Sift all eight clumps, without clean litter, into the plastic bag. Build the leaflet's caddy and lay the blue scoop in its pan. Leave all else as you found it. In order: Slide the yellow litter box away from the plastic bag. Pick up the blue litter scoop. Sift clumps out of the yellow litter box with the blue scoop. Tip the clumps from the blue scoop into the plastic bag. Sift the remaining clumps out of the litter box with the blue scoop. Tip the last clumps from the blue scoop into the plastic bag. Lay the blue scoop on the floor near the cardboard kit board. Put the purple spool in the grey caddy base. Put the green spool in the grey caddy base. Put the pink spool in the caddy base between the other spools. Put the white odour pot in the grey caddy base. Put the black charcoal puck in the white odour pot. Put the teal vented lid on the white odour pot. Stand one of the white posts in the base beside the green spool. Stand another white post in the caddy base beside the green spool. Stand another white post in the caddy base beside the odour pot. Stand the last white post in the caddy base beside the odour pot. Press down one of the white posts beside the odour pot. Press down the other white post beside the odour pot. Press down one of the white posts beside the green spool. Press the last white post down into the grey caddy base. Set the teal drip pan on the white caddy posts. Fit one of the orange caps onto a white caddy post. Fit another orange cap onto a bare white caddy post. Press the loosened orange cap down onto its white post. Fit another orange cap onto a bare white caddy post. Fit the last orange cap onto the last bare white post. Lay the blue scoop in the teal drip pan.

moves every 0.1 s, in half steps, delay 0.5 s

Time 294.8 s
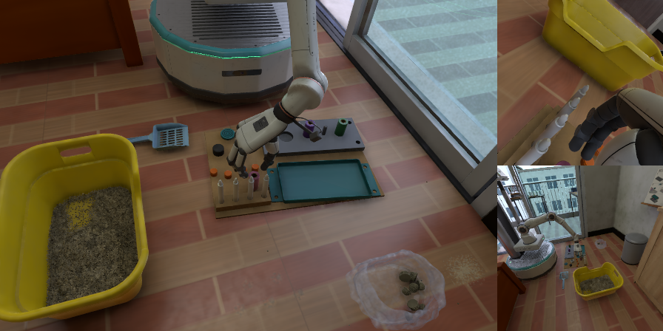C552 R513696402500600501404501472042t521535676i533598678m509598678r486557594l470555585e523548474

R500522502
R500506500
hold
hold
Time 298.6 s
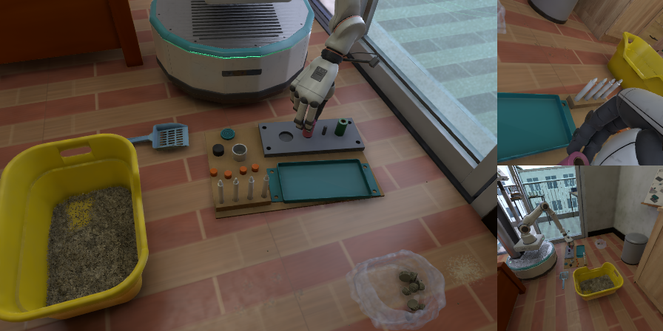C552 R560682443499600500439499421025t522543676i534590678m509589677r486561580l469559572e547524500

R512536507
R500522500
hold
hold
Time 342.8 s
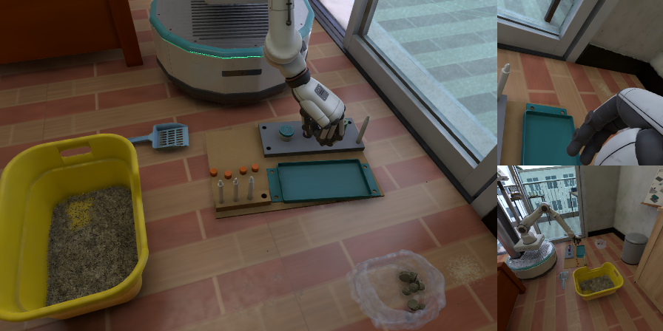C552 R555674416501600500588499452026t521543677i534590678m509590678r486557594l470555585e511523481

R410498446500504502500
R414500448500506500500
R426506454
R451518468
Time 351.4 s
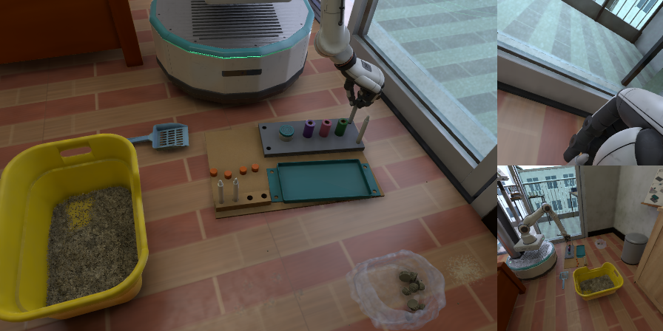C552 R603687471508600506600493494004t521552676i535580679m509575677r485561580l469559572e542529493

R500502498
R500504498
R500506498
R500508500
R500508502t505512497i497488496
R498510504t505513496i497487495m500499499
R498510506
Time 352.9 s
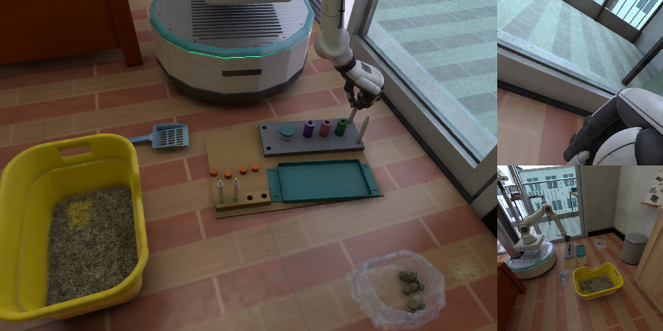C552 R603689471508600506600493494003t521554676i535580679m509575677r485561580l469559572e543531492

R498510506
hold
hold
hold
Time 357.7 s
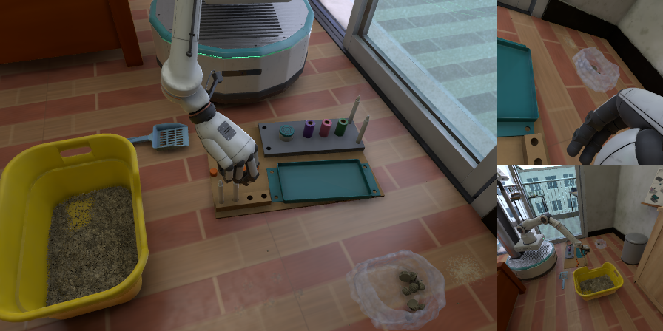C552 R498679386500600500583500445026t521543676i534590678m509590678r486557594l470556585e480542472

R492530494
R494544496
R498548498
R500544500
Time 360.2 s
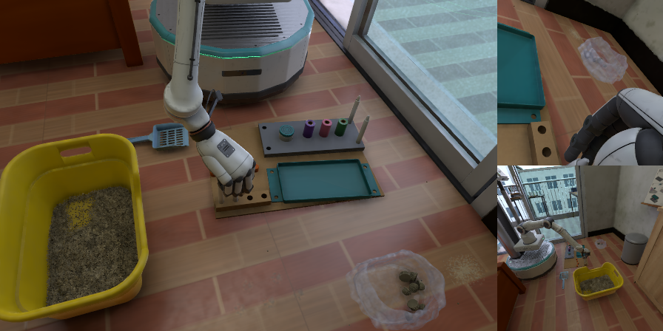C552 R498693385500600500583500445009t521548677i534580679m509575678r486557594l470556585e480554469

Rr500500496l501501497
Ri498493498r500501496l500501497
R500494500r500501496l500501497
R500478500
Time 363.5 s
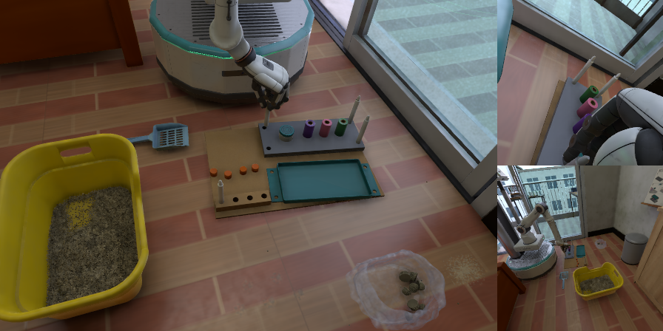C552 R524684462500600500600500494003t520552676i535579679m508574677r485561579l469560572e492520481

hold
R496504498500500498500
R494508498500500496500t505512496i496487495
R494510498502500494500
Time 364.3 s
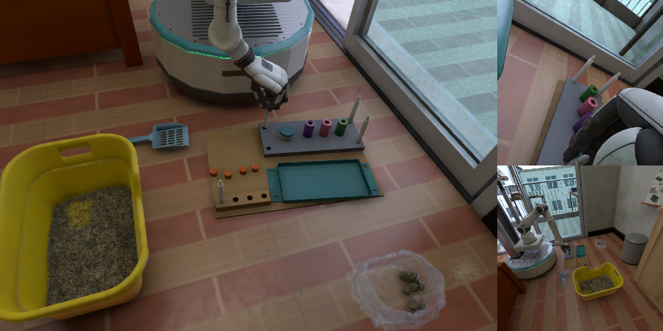C552 R524685462501600500600499494003t521552676i535579679m509574677r485561579l469560572e491520481

R500502500
R500506500
R500510500
R500512500
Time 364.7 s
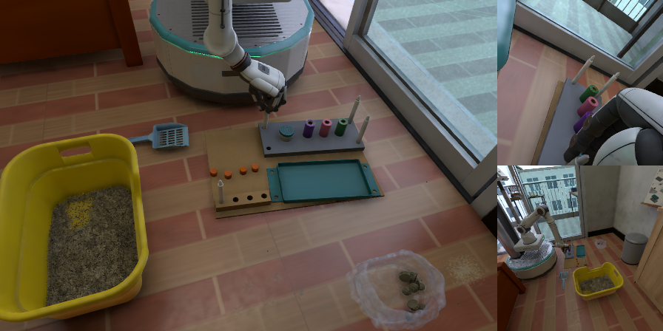C552 R523687462504600501600496494004t521552676i534579679m509574677r485561579l469560572e489524479

R500512498
R498512496
R500512500
R502512504
R500514506
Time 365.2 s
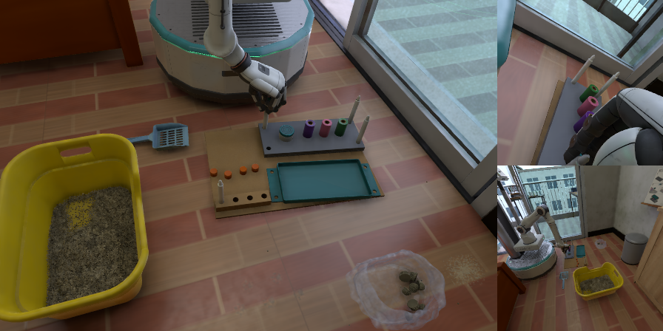C552 R523688461504600501600496494003t521552676i534579679m509574677r485561579l469560572e489524479

R494514506
R494512502
R496512496
R498512494
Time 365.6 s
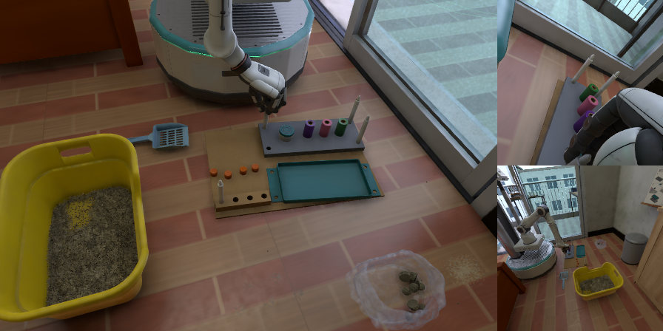C552 R523688461504600501600496494004t521552676i534579679m509574677r485561579l469560572e489525478

R502512498
R502512502
R500512504
hold
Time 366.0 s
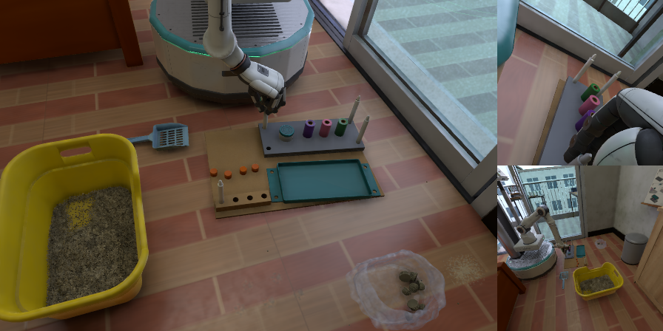C552 R523689461505600501600496494004t522552676i534579678m509574677r485561579l469560572e488526478

hold
hold
R500504502
R500500502
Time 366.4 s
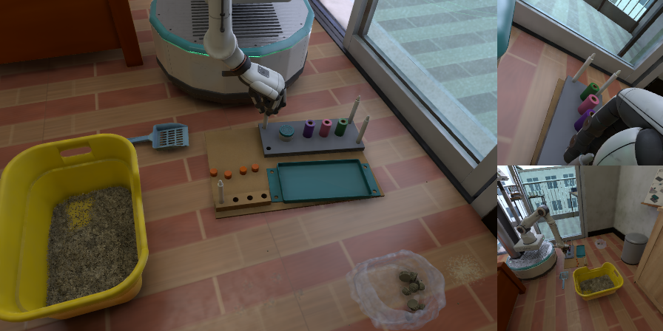C552 R523689461504600501600496494004t522552676i534578678m509575677r485561579l469560572e488526478

R500498504
R498494504
hold
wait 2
R502498502
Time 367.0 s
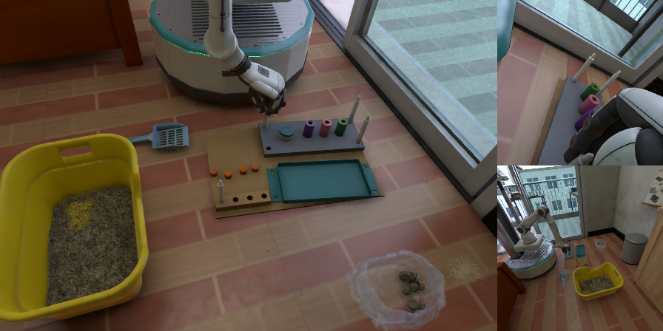C552 R523689461504600501600496494004t522552676i534579679m509575677r485561579l469560572e489525478

R502500504
hold
R500502502
R500506502t502513496
R500508500
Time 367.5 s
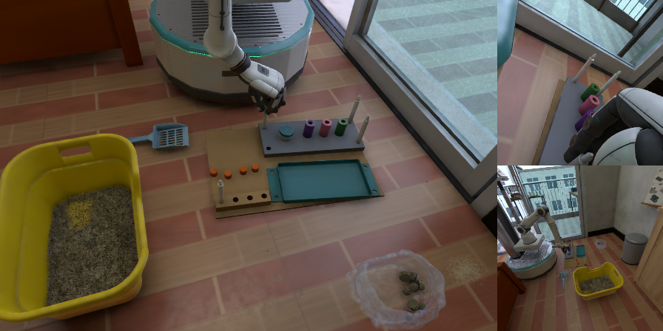C552 R523689462504600501600496494004t522552676i534579679m509575677r485561579l469560572e488525478

R500506496
R502506494
R504508500
R504508506
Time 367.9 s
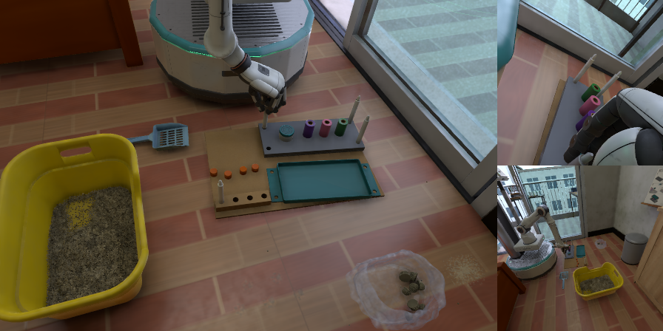C552 R523689462504600501600496494004t522552676i534579679m509575677r485561579l469560572e489525478

R500510508
R496512506
R494512504
R496512500
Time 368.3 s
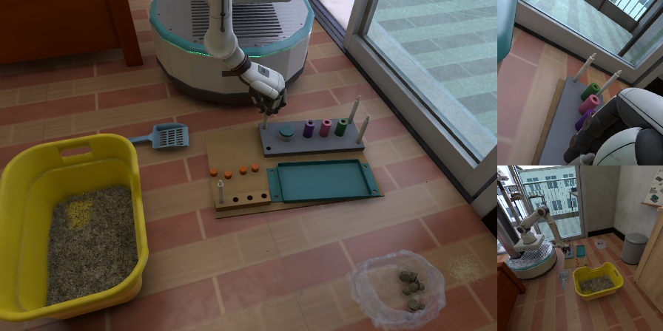C552 R523690461504600501600496494004t522552676i534579678m509575677r485561579l469560572e489526478

R500512498
R502512500
R502512506
R500512508
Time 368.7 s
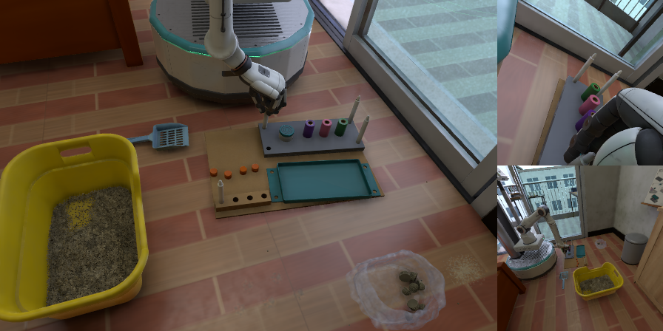C552 R523690462504600501600496494004t522552676i534578678m509575677r485561579l469560572e489526478

hold
hold
hold
R500498500
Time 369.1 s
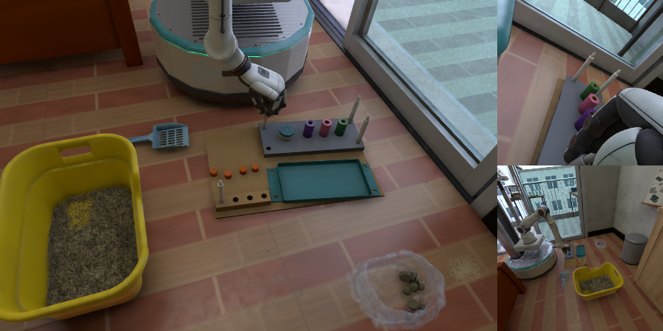C552 R523690461504600501600496494004t522552676i534578678m509575677r485561579l469560572e489526477

R502492498
hold
hold
hold
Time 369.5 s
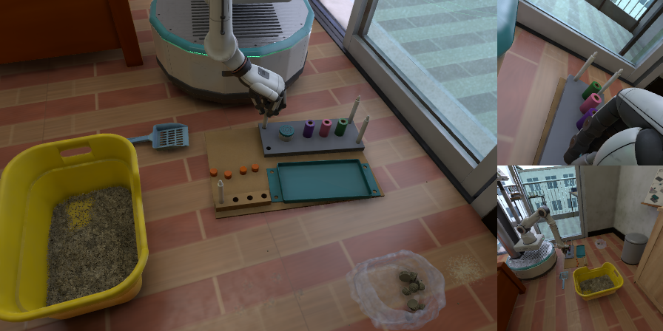C552 R523691462504600501600496494004t522552676i534578678m509577678r485561579l469560572e489527477

R500502500
R500504500
R500506500
R500506500
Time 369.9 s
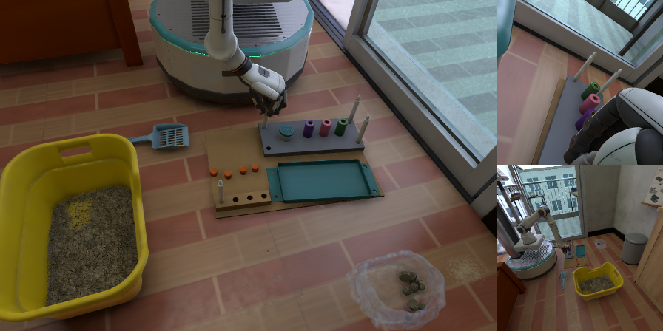C552 R524690461504600501600496494005t522552676i534578678m509577678r485561579l469560572e489526477

Rt502512496i498490496m499496498
hold
hold
R500504500
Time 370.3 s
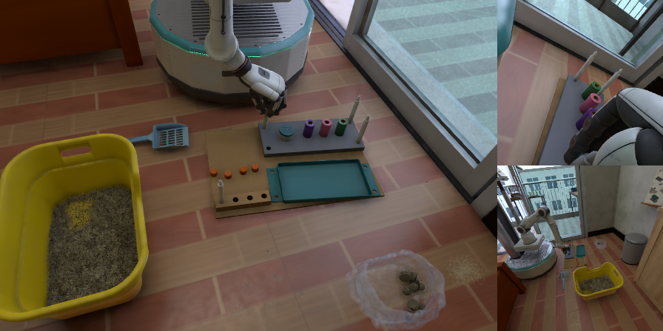C552 R524691461504600501600496494005t522552676i534578678m509577678r485561579l469560572e489527477

R500504502
R502506504
R502508506
R498508508
R496508508
R494508504
R496508500
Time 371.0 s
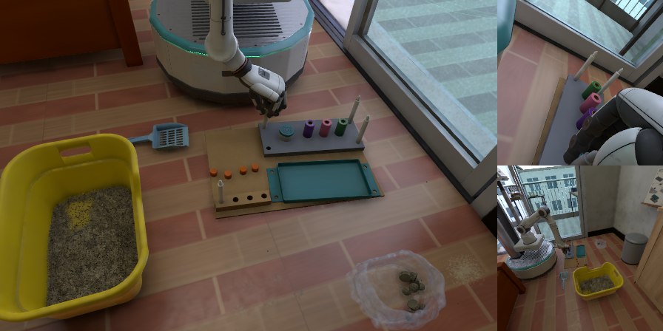C552 R524692461504600501600496494004t521552676i534577678m508577678r485561579l469560572e489528477

R500508498
R502510498
R502510500
R500510504
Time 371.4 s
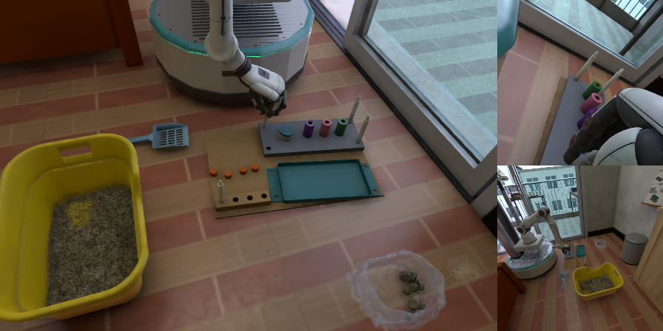C552 R523692462504600501600496494004t521552675i534577678m508576677r485561579l469560572e489528477

hold
R500508504
hold
hold
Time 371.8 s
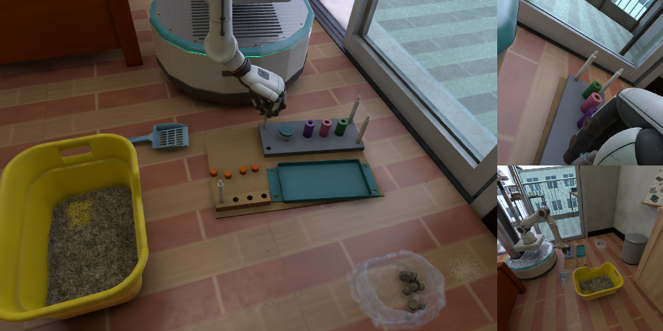C552 R523692461504600501600496494004t521552675i534577678m508576677r485561579l469560572e489528477

R500506504t501506499i499495499m500498500
R500504502t500499500i500499500m500499500
R500504502i500501500m500501500
R500500504t500499500i500502500m500502500
R500484504t500498500i500502500m500503500
R500462502t500498500i500503500m500504500
R500432500t501491500i501513500m500512500r500498505l501497503
R496416494500502500500t501493501i499510500m500512500l500498504
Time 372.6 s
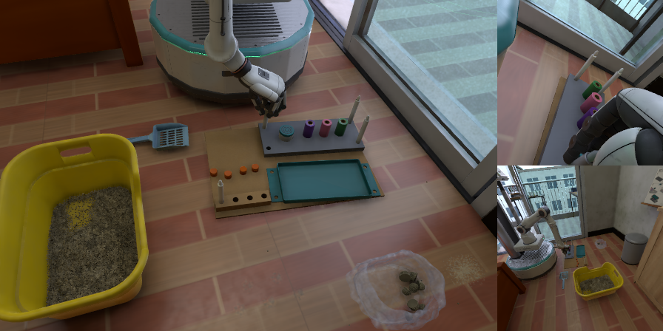C552 R523692462504600501600496494005t521551676i534577678m508576678r485561579l469560572e489528477

R482438461500508500500t500495501m500508501r500498510l501497508
R465472426502514502500t500500501m501502500r500499507l500499505
R457494404502518502500t500501500r500500505
R457502402500518502500r500500503l501500502
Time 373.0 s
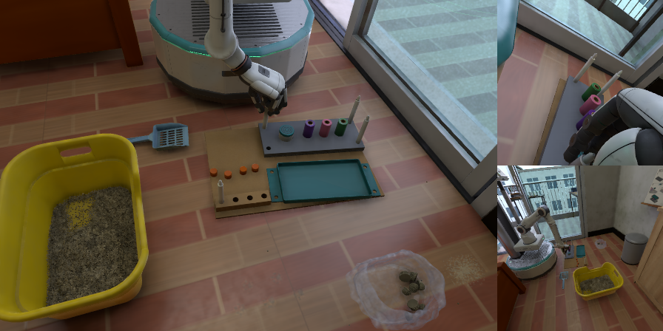C552 R523689462504600501600496494010t521549676i535580678m508580678r485561579l469560572e489525478

R455504400500518502500r500500503l501500502
R455504400498518502500l501500502
R455504400498520502500r500499502l501500502
R457504402498520502500r500499502l501500502
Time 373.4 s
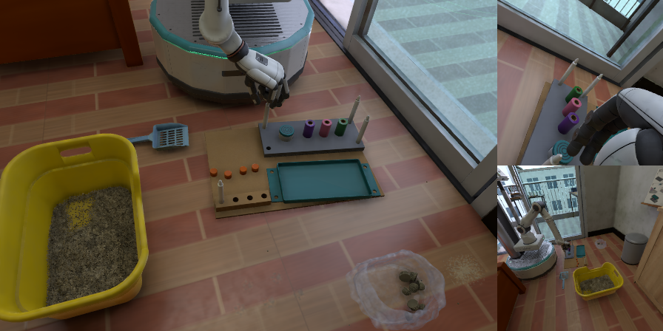C552 R520676454504600501599496488028t521542677i534590678m509591678r486558589l469556580e487515485

R455502400498520504500
R455502400498518504500l500499501
R457502400496518504500
R457504400496520502500
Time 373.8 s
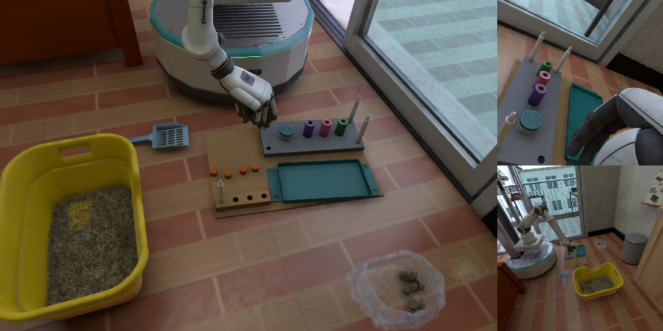C552 R510677432503600501597497475026t521543677i534590678m509590678r486558592l469556582e482522481

R457502404498520502500
R460502410498518502500
R471500431496512502500
R480500455496508502500
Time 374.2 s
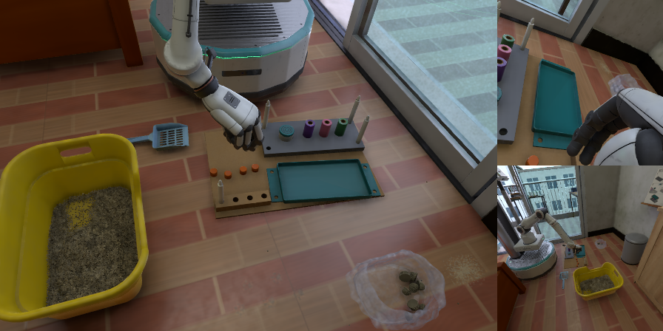C552 R498678408501600502591499460026t521543677i534590678m509590678r486557594l470556584e477533476

R489500475
hold
hold
hold
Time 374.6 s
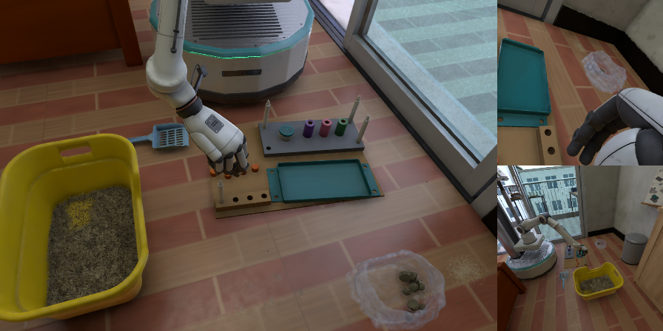C552 R490679390501600502586500448026t521543677i534590678m509590678r486557594l469555584e475542473

R498512496t500499500i500501500m500501500
R496528492
R496544496
R498550498
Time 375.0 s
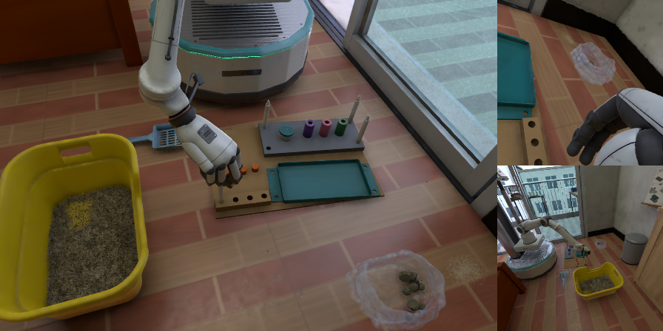C552 R487679384500600501584500445026t521543677i534590678m509590678r486557594l469555584e474546472

R500546500
R500534500
R500516500
hold
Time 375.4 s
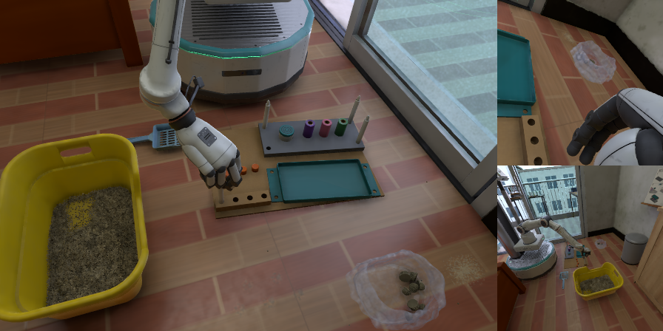C552 R487682383500600500584500446028t521542677i534591678m509591678r486557594l469555584e474549471

hold
hold
Rt500505500i500494500m500495500
hold
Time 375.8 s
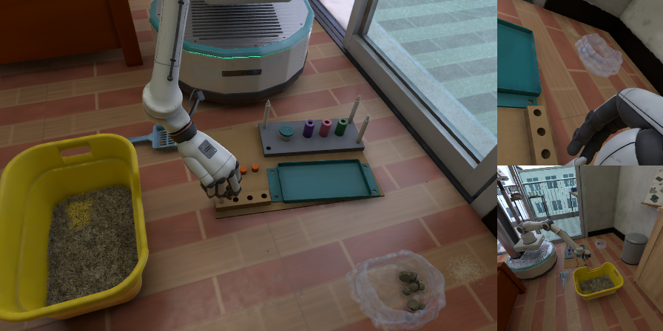C552 R487692382500600500584500446028t521542677i534591678m509591678r486557594l469555584e474558470

Rt500505500i500494500
Rt500504500i500494500m500495500
Rt500504500i500494500m500495500
Rt500504500i500494499m500495500
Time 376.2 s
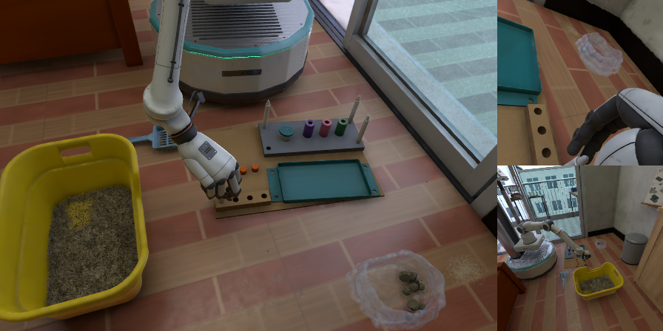C552 R487693382500600500584500445026t521543677i534590678m509590678r486557594l469555584e474558470

Rt500505500i500493499m500495500
Rt500499500i500499499m500495500
Rm500495500
Rm500495500
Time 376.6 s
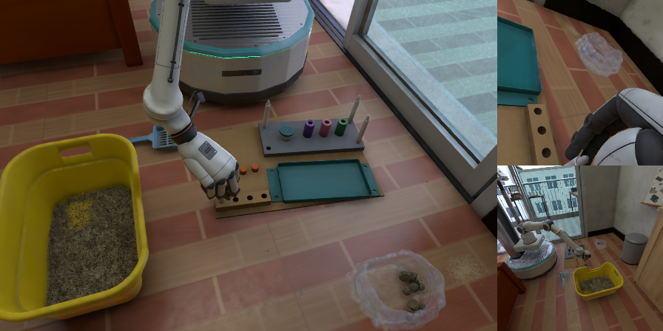C552 R487693382500600500584500445014t522548677i534583679m509584678r486557594l469555584e474558470

Rt501506499i499497500m499500500
Rt501511497i499495499m499499498r500501497l501501498
Rt501513497i499494499m499498498r500500496l501501496
Rr500500496l502501496
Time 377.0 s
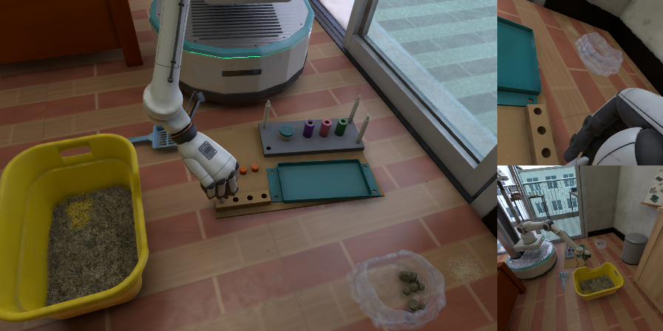C552 R487693382500600500584500445009t521548677i534580678m509577678r486557594l469555584e474558470

Ri498493497r500500496l501501496
Ri498491497r500500496l501501497
Rr500501496l500501497
Rt502510497r500501496l500501497
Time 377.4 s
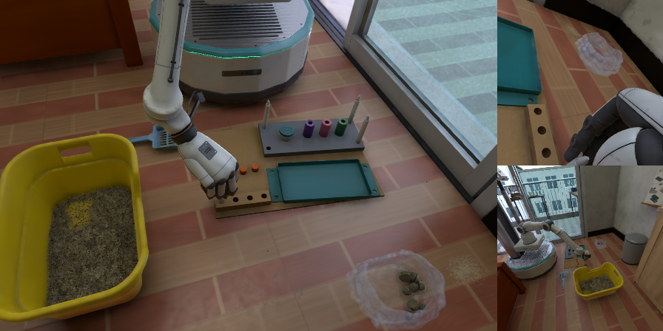C552 R487693382500600500584500445006t521551676i534580679m508576677r486557593l470556583e474558470

Rr500501496l500501497
Rr500501496l500501497
R500486500i497491497m500498499r500501496l500501497
R500466500t503511497l500501497
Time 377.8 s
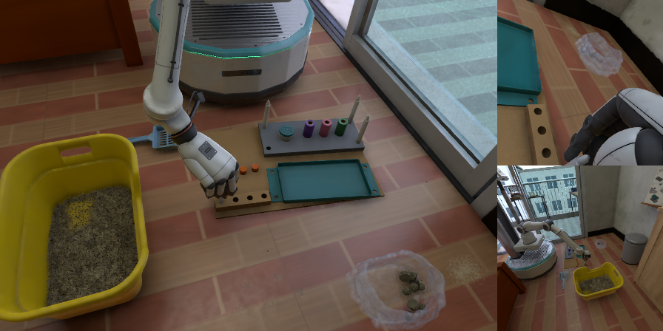C552 R487693382500600500584500445004t520552676i535580679m508574676r486557587l470557578e474558470

R504444506500502502500i497490497r499502498
R513426519500504502500t503512496i498489496r499502498
R532438542500508500500t503513496m500498499
R551472569500512498500r500501499
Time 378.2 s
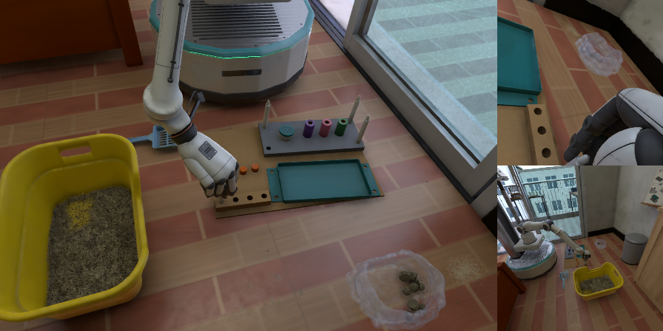C552 R487693383500600500584500445004t520553676i535580679m508574676r486558583l469558575e474558470

R564504587502514500500
R568512593502516500500
R566510589500516500500
R564512589500516500500
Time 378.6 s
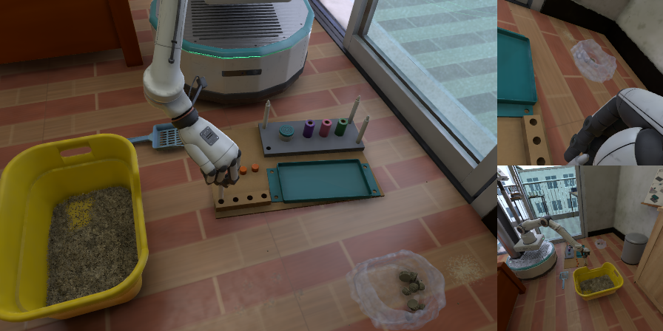C552 R490679387500600499582500442003t520553676i534580679m508574676r486560580l469559572e476541473

R564512589502514500500
R562512589502514500500
R560510583502516500500
R560510583502516498500
